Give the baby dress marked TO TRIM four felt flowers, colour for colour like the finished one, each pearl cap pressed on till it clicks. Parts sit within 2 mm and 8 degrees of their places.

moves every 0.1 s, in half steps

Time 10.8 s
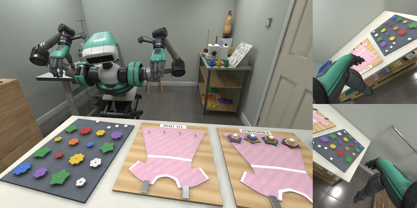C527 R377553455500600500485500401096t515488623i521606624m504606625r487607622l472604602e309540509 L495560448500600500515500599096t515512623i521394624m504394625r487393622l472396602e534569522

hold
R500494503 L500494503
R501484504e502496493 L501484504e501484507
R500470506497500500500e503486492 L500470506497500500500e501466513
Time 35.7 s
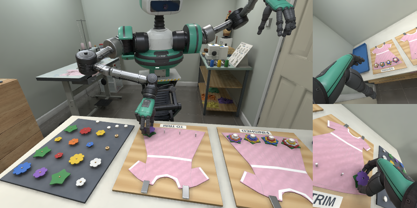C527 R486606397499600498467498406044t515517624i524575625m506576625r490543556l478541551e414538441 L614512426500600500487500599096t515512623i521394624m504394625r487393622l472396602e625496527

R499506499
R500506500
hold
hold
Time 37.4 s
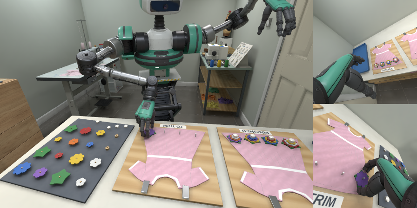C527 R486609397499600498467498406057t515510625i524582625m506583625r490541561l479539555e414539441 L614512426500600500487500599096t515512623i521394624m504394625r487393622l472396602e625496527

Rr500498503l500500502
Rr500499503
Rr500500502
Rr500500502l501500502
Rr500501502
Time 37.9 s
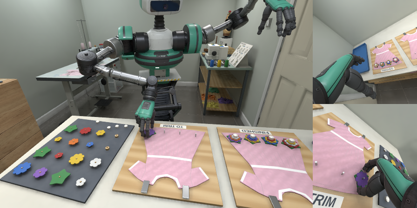C527 R486609397499600498467498406057t515511625i524582625m506583625r490539565l479539558e414539441 L614512426500600500487500599096t515512623i521394624m504394625r487393622l472396602e625496527

R499490499
R499470499l500500501
R480454496t500505500i500495500m500495500l500500501
R446452492
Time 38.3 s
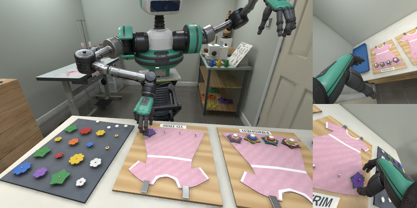C527 R484603396499600498467498406053t515512625i524580625m506581625r490540566l479539559e413537442 L615512426500600500487500599096t515512623i521394624m504394625r487393622l472396602e625496527

R414466487i500495500m500495500
R394482484t500500499i500499500m501500500
R389496483t500505500i499497500m500498500r500500499l500500499
R386500483t500501500i500499500m500498500r500500501l501500500
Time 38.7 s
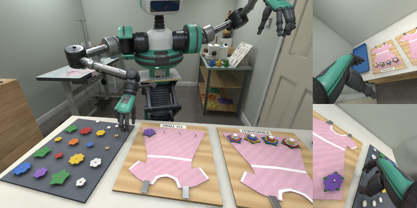C527 R463599393500600498467498406046t515516624i524576625m506578625r490540566l479539559e397533452 L614512426500600500487500599096t515512623i521394624m504394625r487393622l472396602e625496527

R387498482t500502500i500498500m500498500r499500500l501500500
R386498480i500501500r500500501l500500501
R386498480
R385500482499500501500
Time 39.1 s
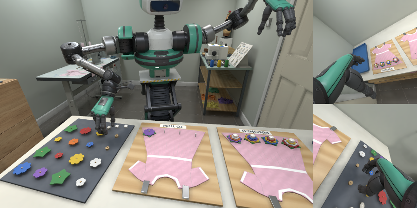C527 R440599390499600498467498406044t515517624i524577625m506577625r490540566l479539560e386530466 L614512426500600500487500599096t515512623i521394624m504394625r487393622l472396602e625496527

R386500483
R387500482
R389504481i500499500
R390508482
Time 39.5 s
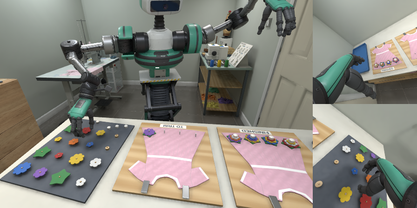C527 R420600387499600498467498406045t515517624i523577625m506577625r490540567l479539560e380528478 L614512426500600500487500599096t515512623i521394624m504394625r487393622l472396602e625496527

R404514485
R430520489
R459520494
R483512497
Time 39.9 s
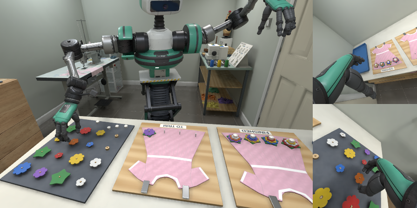C527 R404603385499600498467498406044t515517624i523576625m506577625r490540567l479539560e378528482 L614512426500600500487500599096t515512623i521394624m504394625r487393622l472396602e625496527

R497502500
hold
hold
hold
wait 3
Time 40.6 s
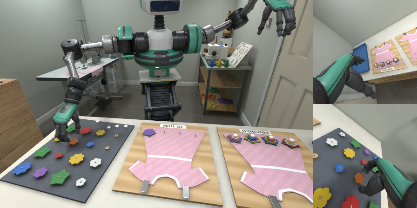C527 R404604385499600498467498406044t515517624i523576625m506577625r490540567l479539560e378528483 L614512426500600500487500599096t515512623i521394624m504394625r487393622l472396602e625496527

R500514494
R502528490
R502532493
R503526497
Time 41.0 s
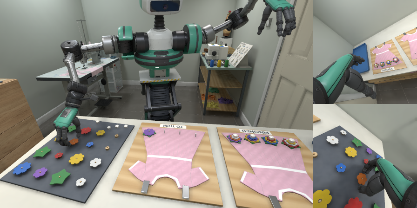C527 R404608383499600498467498406044t515517624i523576625m506577625r490540567l479539560e379529480 L614512426500600500487500599096t515512623i521394624m504394625r487393622l472396602e625496527

R500514500
R500506500
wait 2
Rt500502500i500497500m500497500
Rt500505500i500495500m500495500
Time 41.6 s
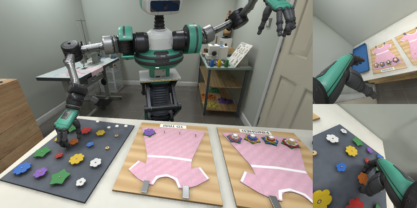C527 R404610383499600498467498406043t515517624i523575625m506576625r490540567l479539560e379530479 L614512426500600500487500599096t515512623i521394624m504394625r487393622l472396602e625496527

Ri500495500m500495500
Rt500504500i500495500m500495500
Rt500501500i500495500m500495500
Ri500499500m500499500
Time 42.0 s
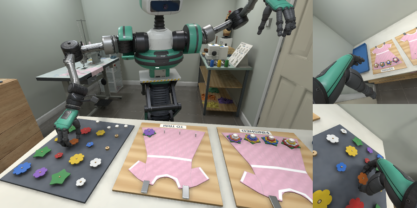C527 R404610383499600498467497406035t515520624i524570626m506570626r490540567l479539560e379530479 L614512426500600500487500599096t515512623i521394624m504394625r487393622l472396602e625496527

Rt500505499i500498499m500499499r500500499l500500499
Rt501511498i500497499m500497499r500500497l501500497
Rt501513498i499495499m500496499
Rt501511498m500495499r500500497
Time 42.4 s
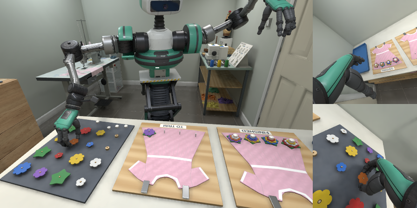C527 R404610383499600498467498406033t515523624i524571626m506571625r490540564l479539557e379530479 L614512426500600500487500599096t515512623i521394624m504394625r487393622l472396602e625496527

Rt501511498i499493499m500494498r500500497l501500497
Rr500500497
Rr500500497
Rr500500497l500500498
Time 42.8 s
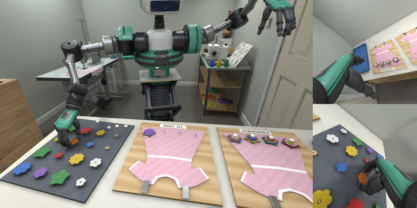C527 R404610383499600498467498406033t515523624i524570626m506570625r491540561l479539555e379530479 L614512426500600500487500599096t515512623i521394624m504394625r487393622l472396602e625496527

R500490500
R500472500r500501497l500500498
R515454505
R542446510
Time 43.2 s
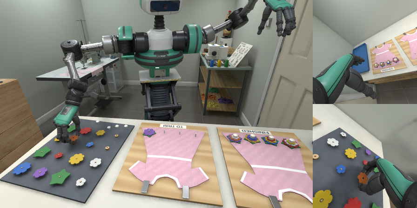C527 R405605384499600498467498406033t515523624i524570626m506570625r491540558l479539553e379529481 L614512426500600500487500599096t515512623i521394624m504394625r487393622l472396602e625496527

R572458515r499501499l500501499
R594480519e509496472
R605496522
R610500521r500501499l500501499
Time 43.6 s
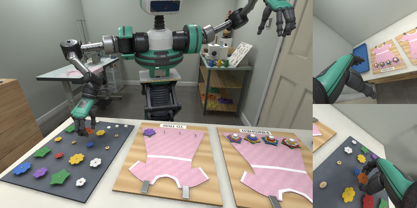C527 R425600387499600497467497406033t515523624i524570626m506570625r490541557l479540552e380528477 L614512426500600500487500599096t515512623i521394624m504394625r487393622l472396602e625496527

R610504524
R608504522
R607502524r500502499l500501500
R607504524
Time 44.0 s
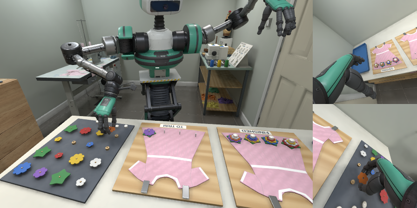C527 R444600391499600497467497406033t515523624i524570626m506570625r490542556l478541551e386531465 L614512426500600500487500599096t515512623i521394624m504394625r487393622l472396602e625496527

R608504522e552510432
R608502522e562512431
R608502522e567512434
R607502524e571514439
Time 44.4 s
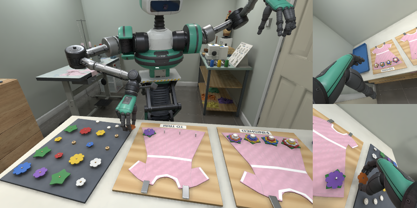C527 R469601396499600497467497406033t515523624i524570626m506570625r490543556l478542551e398533452 L614512426500600500487500599096t515512623i521394624m504394625r487393622l472396602e625496527

R593502520
R569502515
R544500509
hold
